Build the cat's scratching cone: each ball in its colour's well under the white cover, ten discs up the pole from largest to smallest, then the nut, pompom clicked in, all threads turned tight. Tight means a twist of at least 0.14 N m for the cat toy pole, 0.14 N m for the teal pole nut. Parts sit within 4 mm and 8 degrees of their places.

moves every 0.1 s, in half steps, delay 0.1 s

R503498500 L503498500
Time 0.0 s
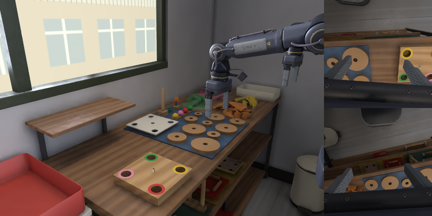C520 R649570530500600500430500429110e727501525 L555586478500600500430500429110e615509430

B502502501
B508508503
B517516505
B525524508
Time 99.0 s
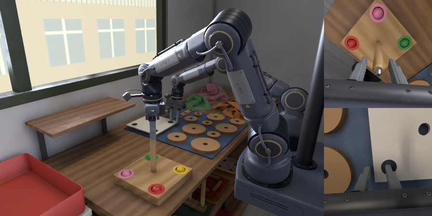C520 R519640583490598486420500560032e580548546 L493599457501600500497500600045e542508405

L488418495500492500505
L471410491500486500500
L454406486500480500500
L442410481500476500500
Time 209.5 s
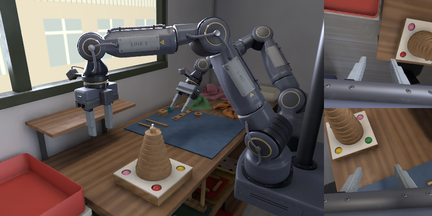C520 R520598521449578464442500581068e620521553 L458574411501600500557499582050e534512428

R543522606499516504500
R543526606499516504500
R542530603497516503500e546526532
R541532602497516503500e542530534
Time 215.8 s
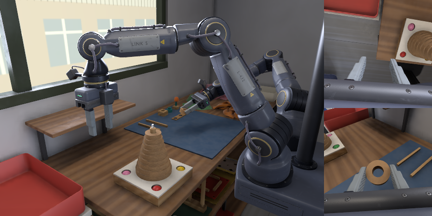C520 R528611551416546472469500595049e647550577 L458574411501600500557500582050e534512428

R463458396501488496500
R465460397502488494500
R465460400502490494500
R466458399504490493500
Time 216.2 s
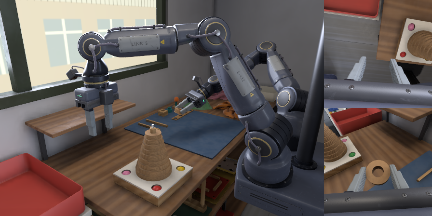C520 R520603531420549466461500592049e634538571 L458574411501600500557500582050e534512428

R466458399505490491500
R466458402506488490500
R468460400506488487500e440432405
R468460400506490487500e445442402
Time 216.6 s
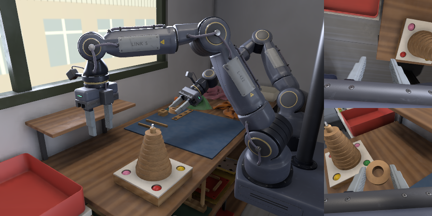C520 R512595510426555462454500589049e619523556 L458574411501600500557500582050e534512428

R468460397508490488500
R466464399506490490500
R466464399508490491500
R466468399508490491500
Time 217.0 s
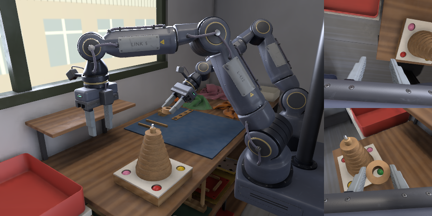C520 R505588490434563460448500585049e609513535 L458574411501600500557500582050e534511428

R465474397507490492500
R463486399504494493500
R462498403502496494500
R471508421
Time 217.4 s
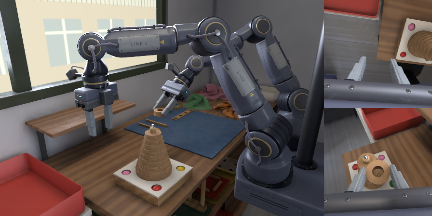C520 R497583469441569458443500582049e600510517 L458574411501600500557500582050e534511428

R476512442
R488508468
hold
R503498500
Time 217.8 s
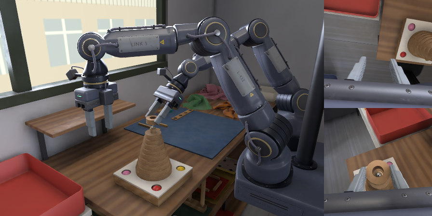C520 R491585456442570458442500582049e593513507 L458574411501600500557500582050e534511428

hold
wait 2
R504498501
R506500502
hold
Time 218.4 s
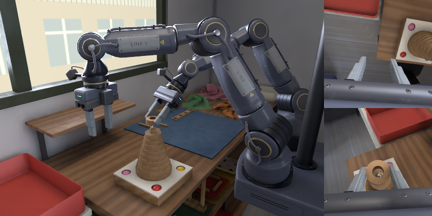C520 R491585456442570458442500582049e593513507 L458574411501600500557499582050e534511428

hold
hold
R503510500
R502524501
R502530501
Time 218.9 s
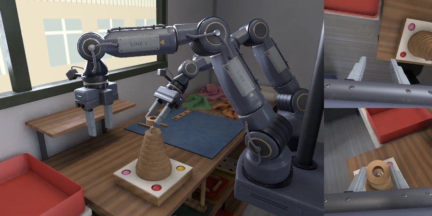C520 R492586456442570458442500582049e593513507 L458574411501600500557500582050e534511428

R502528501
R503526500
R503526500
R503514500
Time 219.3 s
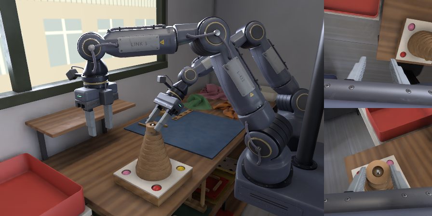C520 R491593456442570458442500582049e590515507 L458574411501600500557500582050e534511428

hold
R504498501
hold
R502498501502500501517
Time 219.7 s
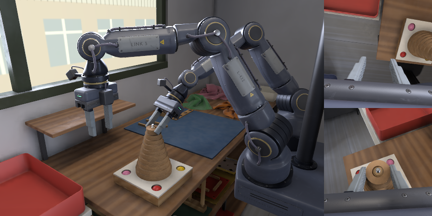C520 R492595456442570458442500582049e589516508 L458574411501600500557500582050e534511428

R502498501
R503498500500500500500
hold
hold
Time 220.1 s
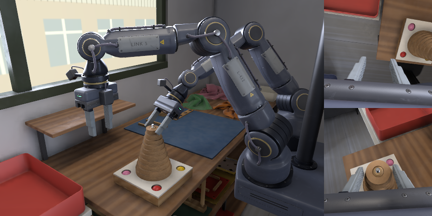C520 R491595456441570459442500582066e589516507 L458574411501600500557500582050e534511428

hold
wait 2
R521488513
R536478529
R545472552e543478548
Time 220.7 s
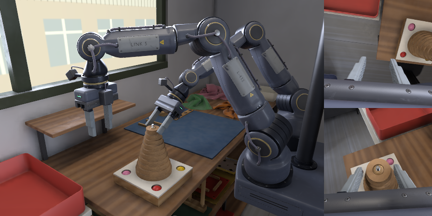C520 R494593458441570459442500582066e590515508 L458574411501600500557499582050e534511428

R543478569500504500490e545482555
R536490587500510500500
R529498600500516500500
R523506610500520500500
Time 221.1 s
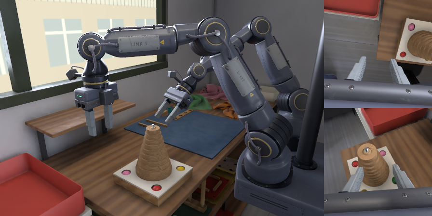C520 R501590472439570461446500584056e600511518 L458574411501600500557499582050e534512428

R521508616500524500500
R519512615500526500500
R518514616500526500500
R519516618500528500500
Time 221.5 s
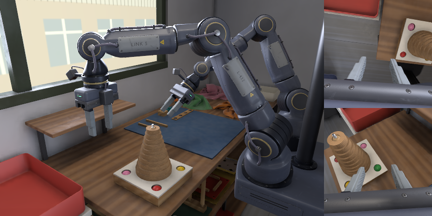C520 R505592496434569472461500592056e608509526 L458574411501600500557499582050e534512428

R518516619500528500500
R518516614500528500500
R516518618501528498500
R516518618501528498500
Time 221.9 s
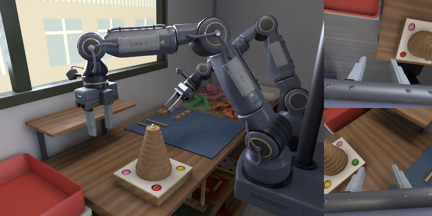C520 R508596520430569485480500598056e613509532 L458574411501600500557499582050e534512428

R518516619500528500500
R518516616500530500500
R518516616502530501500
R516518615502528501500
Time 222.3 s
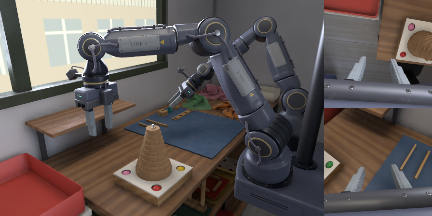C520 R511600544428570500500500600056e615510536 L458574411501600500557500582050e534512428

R518520619500528500500
R518520619500528500500
R518520616500528500500
R515522614500528500500
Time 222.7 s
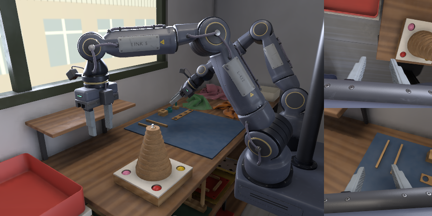C520 R515604568430570514520500598056e615513541 L458574411501600500557500582050e534512428

R515522614500526500500
R513524615502526501500e481532534
R513526613502526501500e479536533
R512528614500524500500
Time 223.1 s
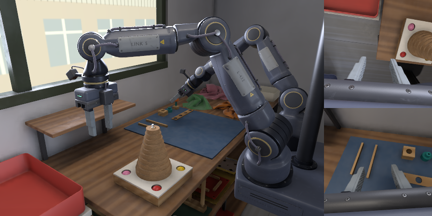C520 R517609592433570527538500593056e611518547 L458574411501600500557500582050e534511428

R510530613500522500500
R509534611503522500500
R504540607503520500500
R497546604502514501500
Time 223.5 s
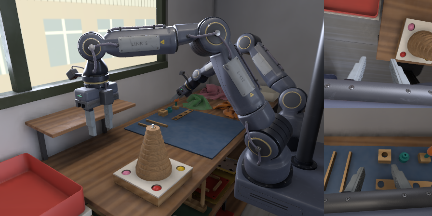C520 R519616615439570537552500586056e606527553 L458574411501600500557500582050e534512428

R490554600500510500500
R483562592
R479564585
R482554569
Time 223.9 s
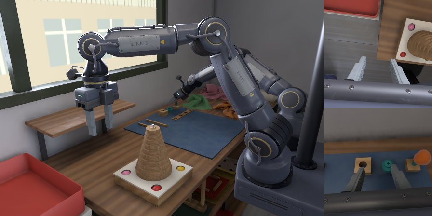C520 R516628635441570540557500582056e599544562 L458574411501600500557500582050e534512428

R486542552
R493522526
hold
R500498500
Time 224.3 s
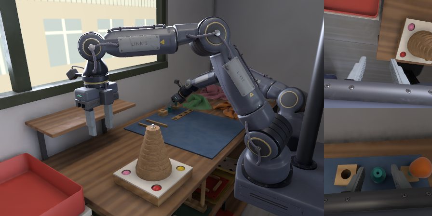C520 R514636644441570540557500582056e595561566 L458574411501600500557500582050e534512428

hold
hold
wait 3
R500496497
hold
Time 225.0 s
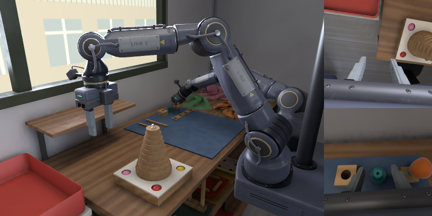C520 R513636644441570541557500582056e595561566 L458574411501600500557500582050e534512428

R501498498
hold
hold
R501516498
R501534498
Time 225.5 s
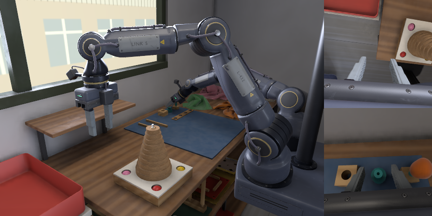C520 R513635644441570541557500582056e595561566 L458574411501600500557500582050e534512428

R503544500
R502538501
R501524498
R501506498
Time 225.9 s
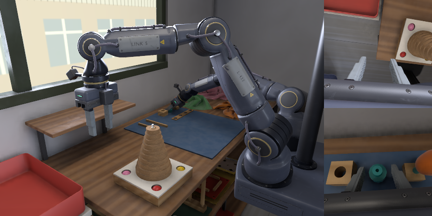C520 R513643644441570541557500582056e594567567 L458574411501600500557500582050e534512428

hold
R504498498500500500460
R503498500500500500460
R501498498500500500460
R501500498
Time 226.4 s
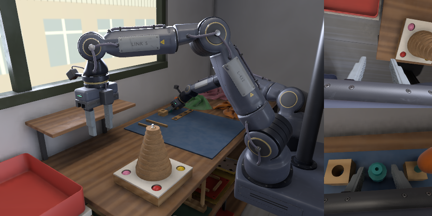C520 R513644644441570541557500582056e594568568 L458574411501600500557500582050e534512428

R501500498500500500460
R503498500502500501462
hold
hold
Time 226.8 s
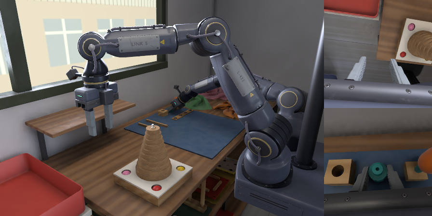C520 R513644644441570541556499583037e594568568 L458574411501600500557500582050e534512428

hold
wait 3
R503478497
R504454493
R508428478
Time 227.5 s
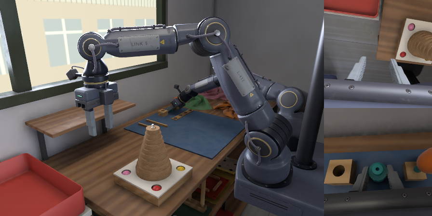C520 R513642644441569541557499582037e594567568 L458574411501600500557500582050e534512428

R516420458
R517414438497496500500e530396475
R518412425498494499500e533396468
R511422411498490499500
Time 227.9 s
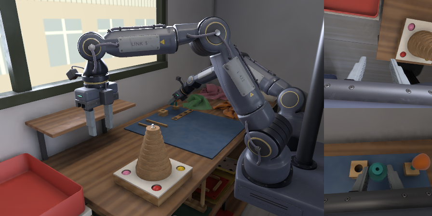C520 R516626635440569540555500583037e598549564 L458574411501600500557500582050e534511428

R502434398500486500500
R494448391500482500500
R491452386500480500500
R488458386498478499500
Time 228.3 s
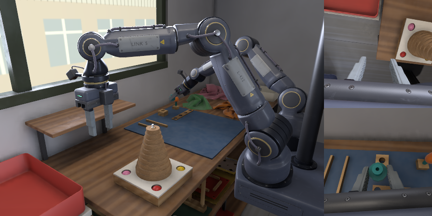C520 R516613614437569534547499588037e605531556 L458574411501600500557500582050e534512428

R486460382498478499500
R485462383500478500500
R484464382500478500500
R484466382500476500500
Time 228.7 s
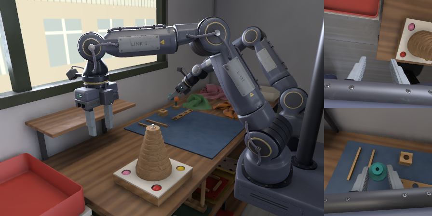C520 R513605591432569524533499594037e609520547 L458574411501600500557500582050e534512428

R484468385498476499500
R484468385497478500500
R482470384499478502500
R482470381500476500500
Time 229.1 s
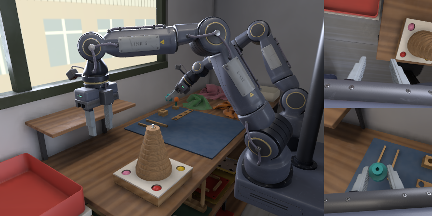C520 R509599567429570513518500598037e611514539 L458574411501600500557500582050e534512428

R482472384500476500500
R482470381500476500500e499486470
R484472382500476500500
R485472383500476500500
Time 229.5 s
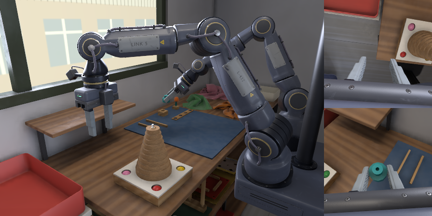C520 R504593543428570501501499600037e612510532 L458574411501600500557500582050e534512428

R483474379499476502500
R484476382499478502500
R484476382500478500500
R485476383500478500500
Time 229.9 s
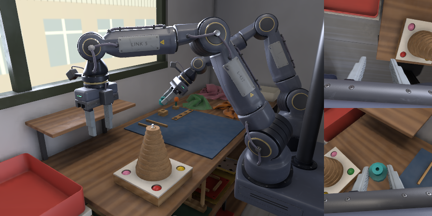C520 R500588518429569489484500599037e610507525 L458574411501600500557500582050e534512428

R484476382500476500500
R484480382500476500500
R485482381500476500500
R486486382499478502500e470508471
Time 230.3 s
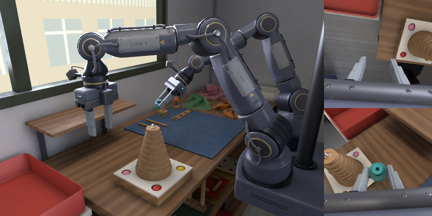C520 R496584494432570478468499595037e606507516 L458574411501600500557500582050e534512428

R486490382499478502500e467510471
R488502380499480502500e462514464
R488508383500480500500
R491512401500484500500
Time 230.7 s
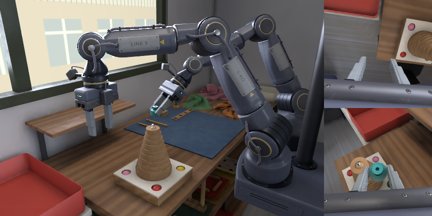C520 R493584469436570468455500589037e600508509 L458574411501600500557500582050e534511428

R495508427499488502500
R500504460
R502500486
R503496500500498500500
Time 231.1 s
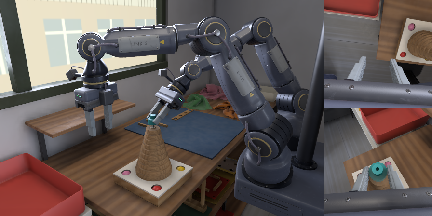C520 R492586456438569463448500586037e595511503 L458574411501600500557500582050e534511428

hold
R502498501500500500500
hold
R502500501
